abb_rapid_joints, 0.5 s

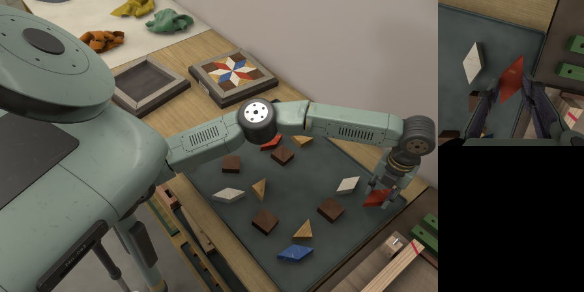R joints 33 107 97 45 73 97 -71, 600 -562 82, 1 0 -100, -12 -99 0, 38. Torso joints 611. Base. Camera -64 -473 882, 54 36 -76, 55 -83 -1
MoveAbsJ [33.4,107.2,96.8,45.0,73.3,97.2,-71.4], vmax, fine, tool0;
g_MoveTo 37.8;
Set_torso [610.7];
Set_base [0.0,0.0,0.0];

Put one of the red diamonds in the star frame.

MoveAbsJ [9.0,112.8,90.9,76.2,67.4,94.4,-73.1], vmax, fine, tool0;
g_MoveTo 0.0;
Set_base [0.0,0.1,0.0];
